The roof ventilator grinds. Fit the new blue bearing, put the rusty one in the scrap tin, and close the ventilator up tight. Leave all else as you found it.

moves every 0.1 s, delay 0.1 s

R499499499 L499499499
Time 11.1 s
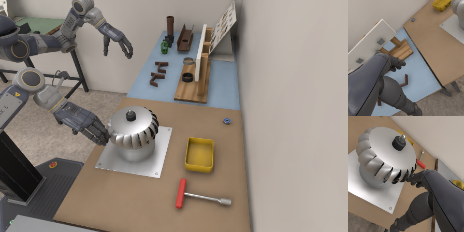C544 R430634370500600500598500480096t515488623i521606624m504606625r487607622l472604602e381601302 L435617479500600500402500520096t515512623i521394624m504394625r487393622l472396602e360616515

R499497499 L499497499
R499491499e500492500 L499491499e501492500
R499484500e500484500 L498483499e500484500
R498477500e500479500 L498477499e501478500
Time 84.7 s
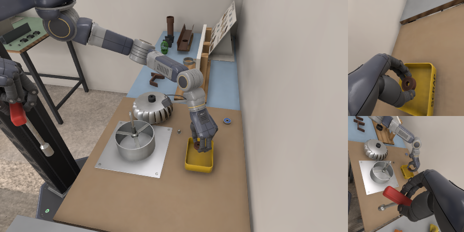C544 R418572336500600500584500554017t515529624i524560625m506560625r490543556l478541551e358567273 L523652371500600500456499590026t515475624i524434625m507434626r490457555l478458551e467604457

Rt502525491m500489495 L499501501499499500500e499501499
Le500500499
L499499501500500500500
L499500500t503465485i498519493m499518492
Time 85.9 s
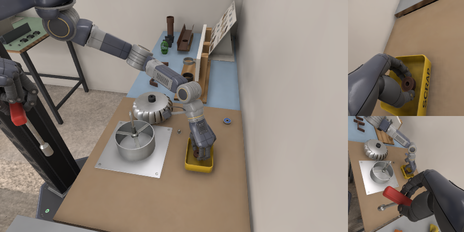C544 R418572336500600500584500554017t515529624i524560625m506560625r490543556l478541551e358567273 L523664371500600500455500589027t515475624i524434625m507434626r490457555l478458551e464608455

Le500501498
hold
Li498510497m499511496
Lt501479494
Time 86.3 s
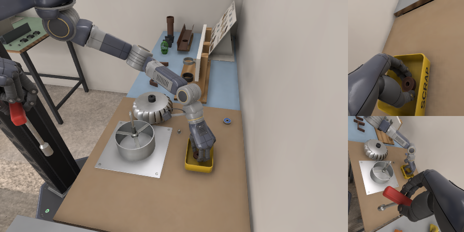C544 R418572336500600500584500554017t515529624i524560625m506560625r490543556l478541551e358567273 L523665371500600500455500589027t515476624i524434625m506434626r490457555l478458551e464609455

L499496501
hold
hold
hold
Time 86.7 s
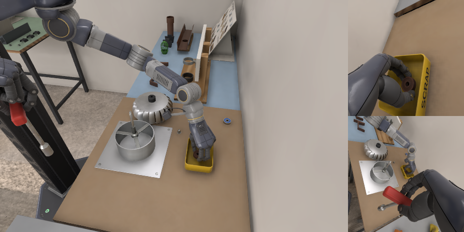C544 R418572336500600500584500554017t515529624i524560625m506560625r490543556l478541551e358567273 L523664371500600500455500589027t515476624i524434625m506434626r490457555l478458551e464608456

L499501500t501482496i499509498m500509497
L499505500500499500500t500493499i499504499m500504499
L499500501500500500500t500501500i500499500m500499500
L499491501t500501500i500498500m500498500
L500480501t500502500i500497500m500497500
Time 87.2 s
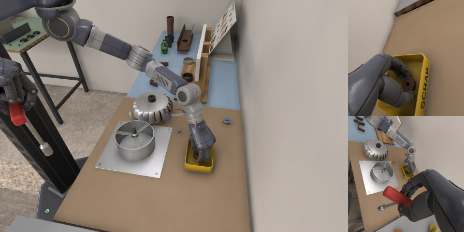C544 R418572336500600500584500554017t515529624i524560625m506560625r490543556l478541551e358567273 L523664371500600500455500589030t515478625i524433626m506433626r490457555l478458551e465608455

L500471501t500503500i500496500m500496500
L502471505500494500500t500510500i500489500m500488500r500502504l501502502
L506476510500487500500t500516500i500483500m500482500l500501503e504490509
L514481520500481500500t500512500m500485499r500502507l501502506e502491512
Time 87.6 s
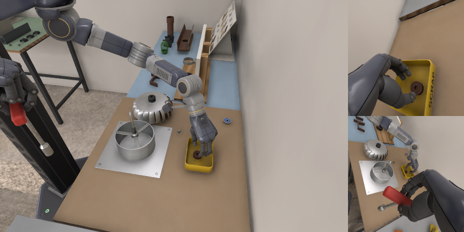C544 R418572336500600500584500554017t515529624i524560625m506560625r490543556l478541551e358567273 L524653372500600500450500586044t515484625i524425626m506425626r490458557l478459552e466604459

L522484529500476500500r500500504l500501504e500493512
Rt503525491 L528488536500474500500r500500503e499495511
L530492540500474500500r500500502l500500502e499495509
L531496541500475500500m501500500r500500502e500495507
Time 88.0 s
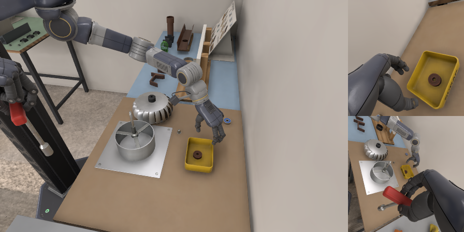C544 R418572336500600500584500554017t515529624i524560625m506560625r490543556l478541551e358567273 L533648383500600500426500567065t515493625i524414626m506413625r490459562l478460557e466602463

L531498541500476500500r500500502e501495504
L530500541500475500500r500500502l501500501e502495501
L530501541500475500500e504494498
L530505539500474499500r500501501l501500501e505495494
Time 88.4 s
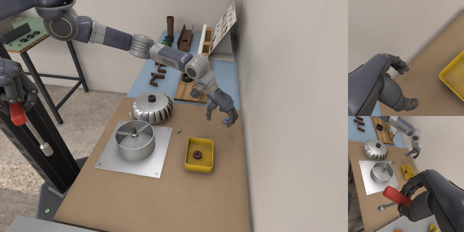C544 R418572336500600500584500554017t515529624i524560625m506560625r490543556l478541551e358567273 L549647403500600500404500530065t515493625i524414626m507413625r490459565l478460558e467600465

L527509536500474499500r500501501l500501501
L521513527501477499500
L513516518501481500500
L506515509500488500500
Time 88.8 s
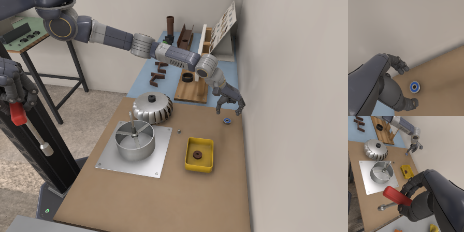C544 R418572336500600500584500554017t515529624i524560625m506560625r490543556l478541551e358567273 L560651416500600500400500497065t515493625i524414626m507413625r490460566l478461559e468599462

L501512503500495499500
L499506500
hold
L499500500500500500500
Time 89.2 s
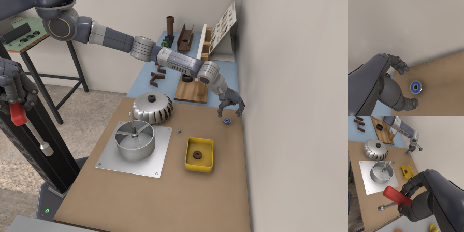C544 R418572336500600500584500554017t515529624i524560625m506560625r490543556l478541551e358567273 L562656419500600500401500486065t515493625i524414626m507413625r490460566l478461560e469600459

hold
hold
hold
hold
L498498500
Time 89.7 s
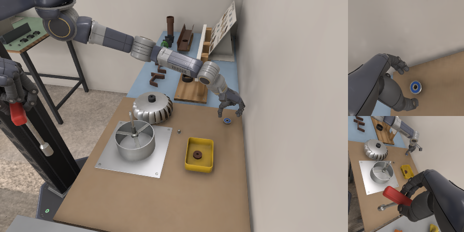C544 R418572336500600500584500554017t515529624i524560625m506560625r490543556l478541551e358567273 L562657419500600500401500486065t515493625i524414626m507413625r490460566l478461560e469600459

hold
hold
L499499500
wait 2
L499503501t500496500i500505500m500505500
L499509501
